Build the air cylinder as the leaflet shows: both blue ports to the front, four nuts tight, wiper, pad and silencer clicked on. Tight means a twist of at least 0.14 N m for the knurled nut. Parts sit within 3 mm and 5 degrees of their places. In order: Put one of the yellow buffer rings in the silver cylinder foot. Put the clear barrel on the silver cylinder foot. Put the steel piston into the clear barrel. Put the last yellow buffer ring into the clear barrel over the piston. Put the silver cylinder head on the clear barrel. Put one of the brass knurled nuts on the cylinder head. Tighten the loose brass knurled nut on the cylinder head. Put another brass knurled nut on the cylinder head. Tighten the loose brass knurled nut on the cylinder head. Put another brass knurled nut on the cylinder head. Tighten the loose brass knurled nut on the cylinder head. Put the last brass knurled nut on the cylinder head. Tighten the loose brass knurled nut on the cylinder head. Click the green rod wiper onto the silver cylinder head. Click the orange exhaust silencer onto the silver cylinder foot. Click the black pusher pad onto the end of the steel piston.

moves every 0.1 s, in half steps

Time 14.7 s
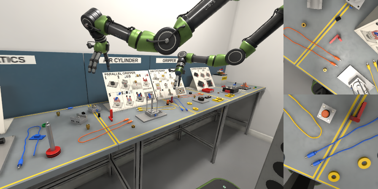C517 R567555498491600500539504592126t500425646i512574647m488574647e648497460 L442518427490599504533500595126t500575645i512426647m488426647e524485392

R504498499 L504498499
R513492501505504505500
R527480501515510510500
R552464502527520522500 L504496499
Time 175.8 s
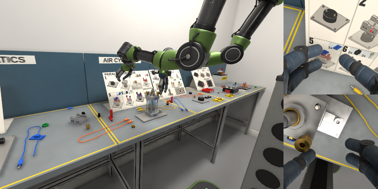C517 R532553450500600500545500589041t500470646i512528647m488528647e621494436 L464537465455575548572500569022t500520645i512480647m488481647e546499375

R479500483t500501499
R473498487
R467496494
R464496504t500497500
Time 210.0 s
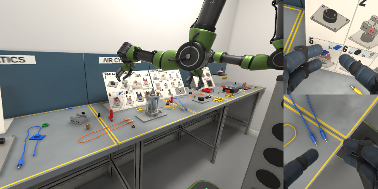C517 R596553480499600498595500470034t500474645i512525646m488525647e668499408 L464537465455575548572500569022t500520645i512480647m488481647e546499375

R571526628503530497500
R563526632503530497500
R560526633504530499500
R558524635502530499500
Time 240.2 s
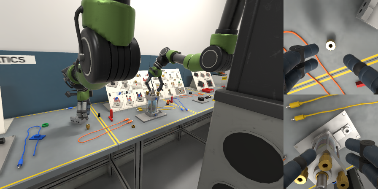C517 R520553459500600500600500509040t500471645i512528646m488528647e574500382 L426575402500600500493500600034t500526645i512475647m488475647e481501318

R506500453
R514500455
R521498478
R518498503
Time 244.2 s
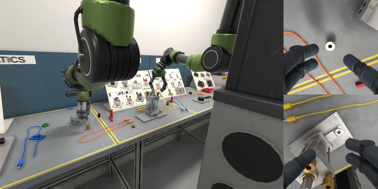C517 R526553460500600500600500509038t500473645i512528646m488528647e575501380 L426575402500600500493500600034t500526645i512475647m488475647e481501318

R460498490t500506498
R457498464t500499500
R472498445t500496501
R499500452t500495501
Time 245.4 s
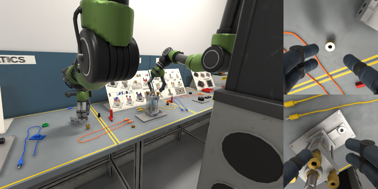C517 R524553459500600500600500509046t500465646i512528646m488528647e575501380 L426575402500600500493500600034t500526645i512475647m488475647e481501318

R519500517t500510498
R489500505t500511498
R458498491
R444498472t500499500
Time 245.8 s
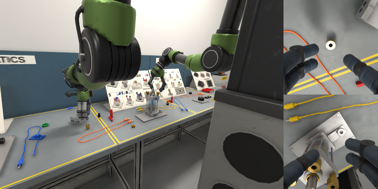C517 R523553459500600500600500509035t500476644i512528646m488528647e574501381 L427575402500600500493500600034t500526645i512475647m488475647e481501318

R451500459t500496501
R471500464t500495501
R487500477
hold
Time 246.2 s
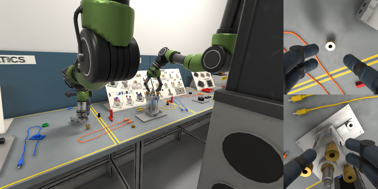C517 R517553455500600500600500509040t500471645i512528646m488528647e575501379 L426575402500600500493500600034t500526645i512475647m488475647e481501318

hold
hold
hold
R500498500t500504500i500496500m500495499
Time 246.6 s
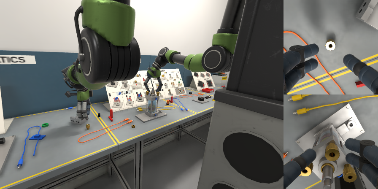C517 R517554454500600500600500509040t500471645i512528646m488528647e575501379 L426575402500600500493500600034t500526645i512475647m488475647e481501318

Rt500505500m500494499
Ri500496500m500495500
R501498498500494500500t500505500i500496500m500496500
R501500498500472500500t500504500i500496500m500496500
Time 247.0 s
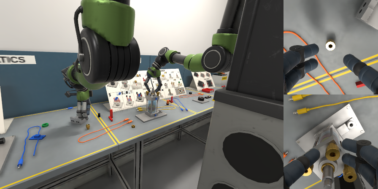C517 R517553454500600500599500511028t500477645i512523646m488522646e575501379 L426575402500600500493500600034t500526645i512475647m488475647e481501318

R501500498500446500500t500501500i500499500m500499500
R501500498500426500500t500504499i500497499m500497499
R501498498500422500500t500501500i500498500m500499500
R501498498500440500500t500503500i500498500m500498500
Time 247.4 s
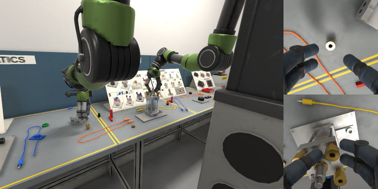C517 R517554454500600500589500546023t500480645i512520646m488520646e572500384 L426575402500600500493500600034t500526645i512475647m488475647e481501318

Rt500506498i500495499m500495499
Rt500499500i500500501m500500501
hold
Rm500502501
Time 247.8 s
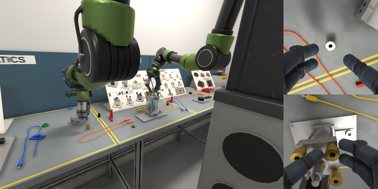C517 R517553454500600500584500555022t500480645i512519647m488519647e571500386 L426575402500600500493500600034t500526645i512475647m488475647e481501318

hold
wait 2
Rt500504501i500494500m500494500
R502498499
R502496499t500504500i500494499
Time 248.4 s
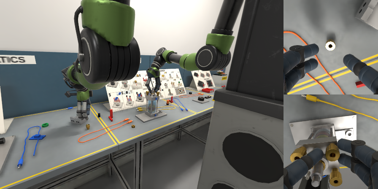C517 R517553454500600500584500555017t500482646i512516647m488516647e571500386 L426575402500600500493500600034t500526645i512475647m488475647e481501318

Rt500506500i500494500m500494500
Rt500506500i500494500m500499500
R499500498t500501499i500499499m500498499
Rt500510495i500493496m500491496
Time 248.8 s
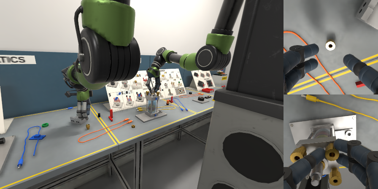C517 R517553454500600500584500555012t500484646i512513648m488514648e571500387 L426575402500600500493500600034t500526645i512475647m488475647e481501318

R501502498t500518491i500486493m500483493
Rm500484493
hold
Rt500517492
Ri500486494
R502498499500502500500t500518492m500485494
R500498500500518500500t500518491m500484493
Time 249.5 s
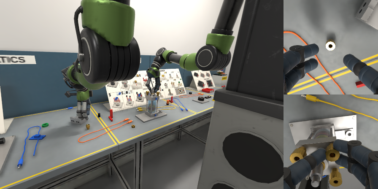C517 R517554454500600500584500555009t500486645i512512646m488512646e571500386 L426575402500600500493500600034t500526645i512475647m488475647e481501318

R500498500500538500500t500519491i500485493
R501498496500556500500
R502498493501564502500i500484493m500483492
R502498493501566502500
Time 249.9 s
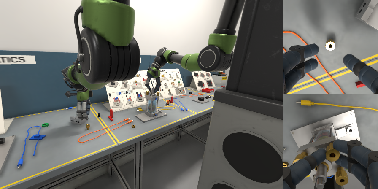C517 R517554454501600500595499532008t500486644i512512646m488512646e573500383 L426575402500600500493500600034t500526645i512475647m488475647e481501318

R500498494501566502500t500522489i500482492m500481491
R500498494500566500500t500523488
R498498494500564500500
R498498494501548502500m500482492
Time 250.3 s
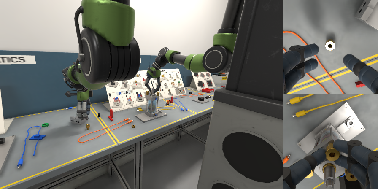C517 R517554454501600500600499497008t500487644i512512646m488511646e575501377 L426575402500600500493500600034t500526645i512475647m488475647e481501318

hold
hold
hold
hold
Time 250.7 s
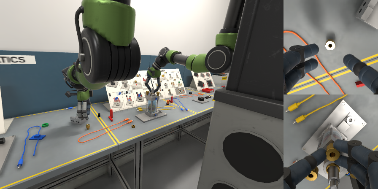C517 R517554455500600500599500485008t500487644i512512646m488511646e576501376 L426575402500600500493500600034t500526645i512475647m488475647e481501318

Rt500522489i500481491
hold
R500496494500504500500
R498498494500522500500
R498498494500544500500
R498496494500562500500
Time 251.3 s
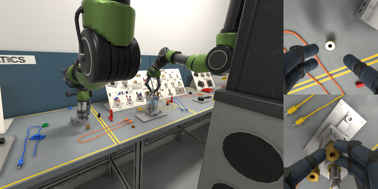C517 R517554455500600500597500475008t500487644i512512646m488511646e577501374 L426575402500600500493500600034t500526645i512475647m488475647e481501318

R497496497500568500500
R496496495501552502500
R496496495
hold
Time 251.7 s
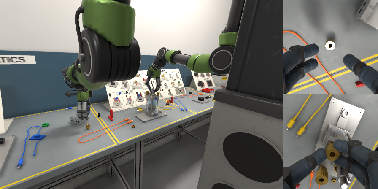C517 R517554455500600500585500448008t500487644i512512646m488511646e578501372 L426575402500600500493500600034t500526645i512475647m488475647e481501318

hold
R496498495500502500500
hold
hold
R496496495t500517492i500485493m500487494
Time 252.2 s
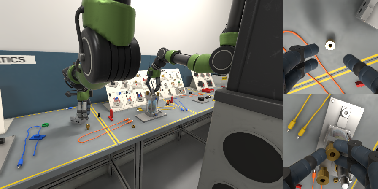C517 R517554455500600500584500446008t500487644i512512646m488511646e578501372 L426575402500600500493500600034t500526645i512475647m488475647e481501318

R498496494t500506498i500495498m500495498
R499496498t500499500i500501500m500501500
R502498499500492500500t500498500i500502500m500502500
R502500499500458500500t500497500i500503500m500503500
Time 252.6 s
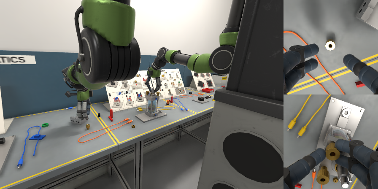C517 R517553455500600500585500448012t500484645i512515647m488512646e578501372 L426575402500600500493500600034t500526645i512475647m488475647e481501318

R501500498499416498500t500496500i500503500m500504500
R501500498499384498500
R500498500498368501500t500499500m500504501
R500498500499362502500i500502500m500504500
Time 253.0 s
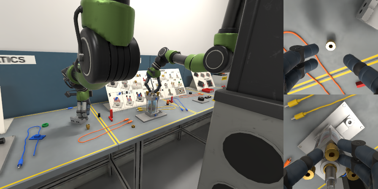C517 R517554455502600500600498505019t500481645i512517647m488517646e575501377 L426575401500600500493500600034t500526645i512475647m488475647e481501318

R499498498499366502500t500499500m500503500
R499498496499400502500
R501496496t500498501i500501500
hold
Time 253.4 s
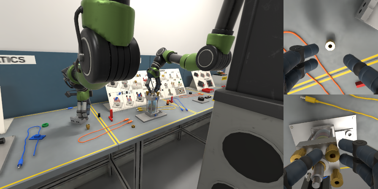C517 R517554454500600501584500554022t500480645i512519647m488519646e571500386 L426575402500600500493500600034t500526645i512475647m488475647e481501318

hold
hold
hold
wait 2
Rt500506500i500495500m500496500
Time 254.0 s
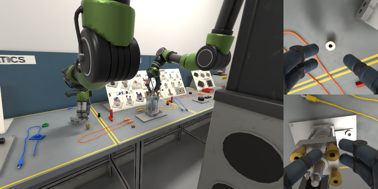C517 R517553454500600500584500555023t500479646i512519647m488519646e571500386 L426575402500600500493500600034t500526645i512475647m488475647e481501318

R499498498
R499496498t500506500i500495500m500496500
Rt500506500i500495500m500496500
Rt500501500i500495500m500501500
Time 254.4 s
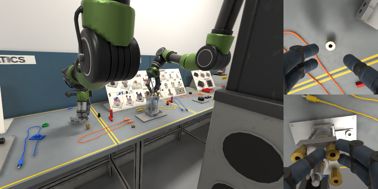C517 R517553454500600500584500555013t500485646i512514647m488516647e571500387 L426575402500600500493500600034t500526645i512475647m488475647e481501318

R502500499t500505498i500496499m500497499
Rt500515493i500489495m500489496
R501502498t500519490i500486493m500485494
Rt500518491m500487495
Rt500519491i500487494m500486494
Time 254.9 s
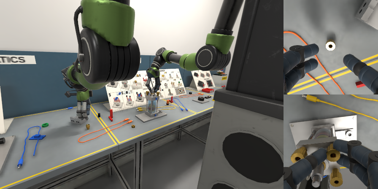C517 R517554454500600500584500555009t500488645i512512646m488514646e571500387 L426575402500600500493500600034t500526645i512475647m488475647e481501318

Rm500485494
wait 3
R502498499500516500500
R502498499500532500500
R503498497500548500500
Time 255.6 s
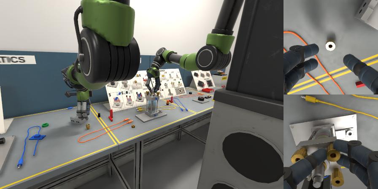C517 R517554454501600500587500549008t500488645i512512646m488514646e571500386 L426575402500600500493500600034t500526645i512475647m488475647e481501318

R504498493500558500500t500519491i500486494
R504498493501564502500t500522489i500484493m500483493
R502498493501566502500t500524488i500482492m500481492
R502498493501572502500
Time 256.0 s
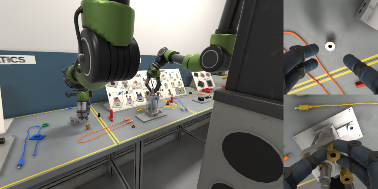C517 R517554455501600500598499519008t500488645i512512646m488513646e574501380 L426575402500600500493500600034t500526645i512475647m488475647e481501318

R500498494500572500500
R500498492500554500500
R500498492501532502500
hold
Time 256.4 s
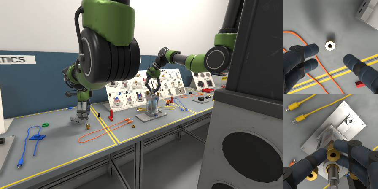C517 R517554455501600500599499487008t500488645i512512646m488513646e576501376 L426575402500600500493500600034t500526645i512475647m488475647e481501318

hold
hold
hold
R500498492498524501500
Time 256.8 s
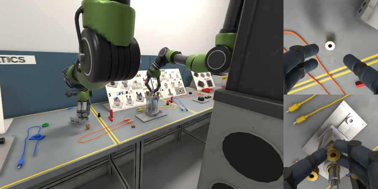C517 R517554455500600501599500485008t500488645i512512646m488513646e576501376 L426575402500600500493500600034t500526645i512475647m488475647e481501318

R500498492498548501500
R498498494500566500500
R498498494500568500500
R498496492501552502500
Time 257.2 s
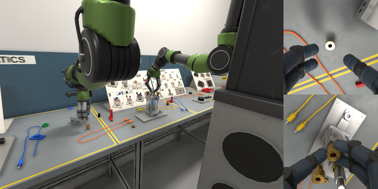C517 R517554455501600500591499458008t500488645i512512646m488513646e578501373 L426575402500600500493500600034t500526645i512475647m488475647e481501318

hold
hold
R498498492500506500500
hold
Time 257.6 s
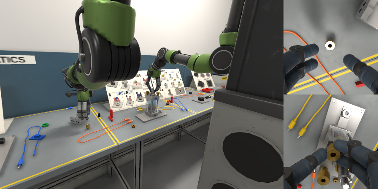C517 R517554455500600500585500447008t500488645i512512646m488513646e579501372 L426575402500600500493500600034t500526645i512475647m488475647e481501318

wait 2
R498496492t500518491i500486494m500486494
Rt500506497i500495498m500495498
R498496494t500499500i500501500m500501500
R501498498498494501500t500498500i500502500m500502500
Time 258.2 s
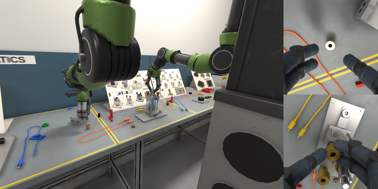C517 R517553455500600500584500446010t500486645i512513646m488514646e579501372 L426575402500600500493500600034t500526645i512475647m488475647e481501318

R501500498498458501500t500497500i500503500m500503500
R501500498499416498500t500497500i500504500m500504500
R499500498500384500500t500496500i500505500m500506501
R499498498500368500500t500496500m500503501
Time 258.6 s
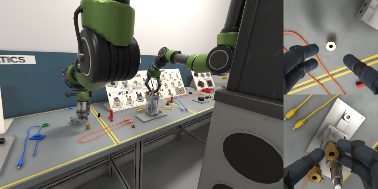C517 R517554454502600500597498478019t500482645i512517646m488518646e577501375 L426575401500600500493500600034t500526645i512475647m488475647e481501318

R500498500499362502500i500502500
R499498498499368502500t500499500
R499496498497402503500
hold
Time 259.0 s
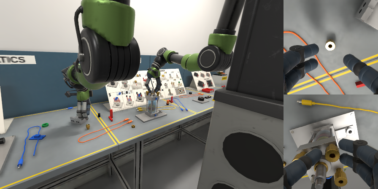C517 R517554455500600501589499546023t500479645i512519647m488519647e572500385 L426575402500600500493500600034t500526645i512475647m488475647e481501318

R501496498498476501500
R501498498
hold
hold
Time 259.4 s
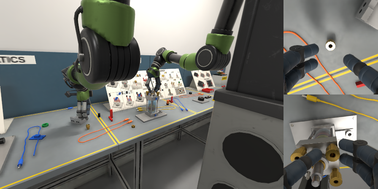C517 R517553454500600500583500555023t500479645i512519647m488519647e571500387 L426575402500600500493500600034t500526645i512475647m488475647e481501318

Rt500504500i500496500m500495500
R501498498t500505500i500495500
R501496498i500495500m500494500
Rt500505500i500495500m500494500
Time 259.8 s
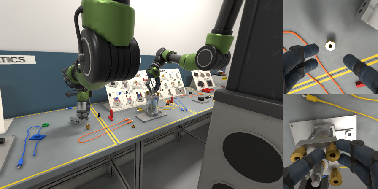C517 R517553454500600500583500555015t500484645i512515647m488516647e571500387 L426575402500600500493500600034t500526645i512475647m488475647e481501318

Rt500505500i500495500m500499499
R501500498t500501500i500499500m500497499
Rt500509496i500493497m500490496
Rt500516492i500487494m500484494
Rt500517492i500486494
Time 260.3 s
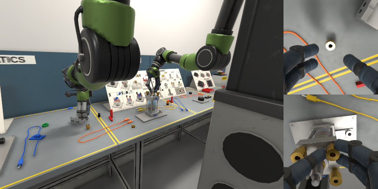C517 R517553454500600500583500555009t500486645i512513646m488513647e571500387 L426575402500600500493500600034t500526645i512475647m488475647e481501318

Rt500517492m500485494
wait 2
R500500500500536500500
R500498500500570500500
R501498498500588500500
